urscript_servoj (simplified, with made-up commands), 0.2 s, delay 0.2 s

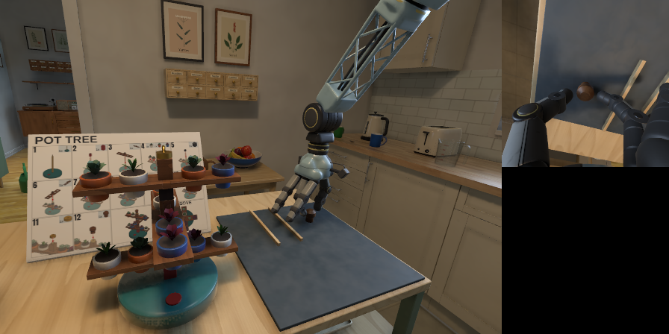R joints 22 50 8 94 -10 38 -99, 734 -207 56, -1 0 -100, -1 100 0, 43, tips 0 -35 176, 30 125 157, 0 32 178, -30 125 157. Torso joints 615. Camera 285 389 399, 75 -59 -29, -60 -80 5
servoj([0.3895, 0.8684, 0.1390, 1.6364, -0.1809, 0.6645, -1.7358])
rq_move(183)
set_thumb([0.000, -0.035, 0.176])
set_index([0.030, 0.125, 0.157])
set_middle([0.000, 0.032, 0.178])
set_ring([-0.030, 0.125, 0.157])
set_torso([0.615])

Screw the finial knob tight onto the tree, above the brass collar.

servoj([0.3880, 0.8841, 0.1369, 1.6377, -0.1845, 0.6449, -1.7327])
rq_move(207)
set_thumb([0.000, -0.027, 0.176])
set_index([0.030, 0.125, 0.156])
set_middle([0.000, 0.024, 0.178])
